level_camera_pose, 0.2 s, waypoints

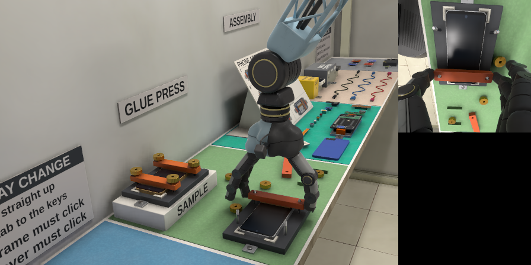R 137 443 810, 0 100 0, -86 0 50, 123, tips 0 -76 176, 30 95 176, 0 70 178, -30 95 176. Base. Camera 1334, -2 34 94, 100 7 0
R534611452500600500414500550123t500500500i500500500m500500500r500500500 B500500500

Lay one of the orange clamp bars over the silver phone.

R534612452500600500414500551108t500503501m500496501
